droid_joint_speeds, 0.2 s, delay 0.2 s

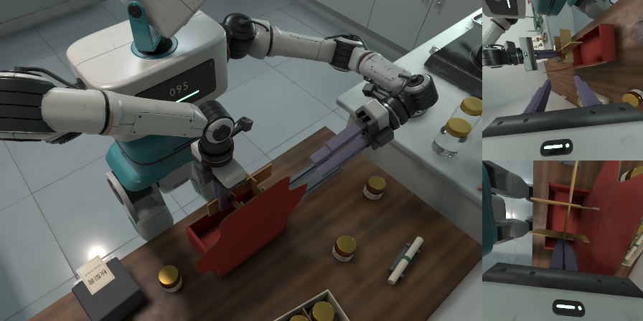R joints 137 12 -121 116 -53 60 -9, 342 -36 192, 4 -1 -100, 100 0 4, 2. L joints 67 55 -50 87 -44 88 -154, 449 158 288, -19 -87 -45, 5 45 -89, 61. Torso joints 349. Base. Camera 731 -290 928, -49 39 -78, 63 78 0

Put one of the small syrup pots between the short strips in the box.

[-0.18, -0.12, -0.34, 0.08, -0.40, -0.41, 0.16, 1.00, 0.28, -0.26, -0.29, -0.18, -0.64, 0.12, 0.13, 0.50, 0.002, 0.000, 0.000, 0.00]
